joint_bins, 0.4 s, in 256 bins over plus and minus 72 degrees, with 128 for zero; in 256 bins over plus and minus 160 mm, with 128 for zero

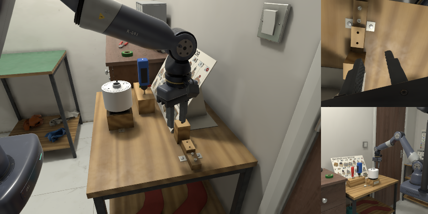R joints -2 45 68 0 67 68, 596 22 128, 0 1 -100, -91 -40 0, 36. Torso joints 476. Base. Camera 435 -463 468, 20 85 -50, 97 -23 -1

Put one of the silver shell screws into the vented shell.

136 142 117 128 124 159 84 128 128 128 128
